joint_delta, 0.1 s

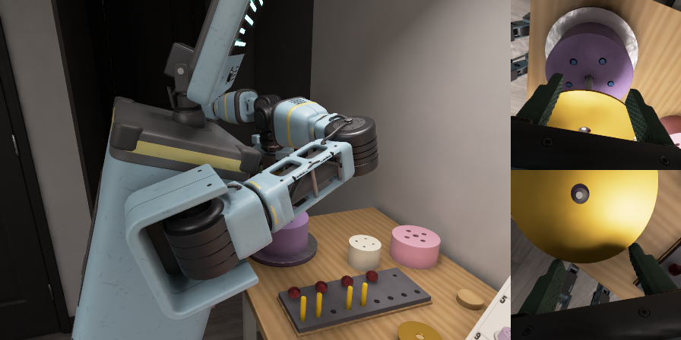R joints 123 -10 -87 93 98 -86 54, 330 160 1101, 10 10 -99, 75 -66 1, 71. L joints 128 68 -95 125 108 -90 -31, 374 279 1103, 1 -14 -99, 100 3 1, 71. Torso joints 472. Base. Camera -49 -714 1478, 32 89 -33, 94 -35 -1

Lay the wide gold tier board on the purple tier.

R481498485508473523496499 L474505493512484526488499
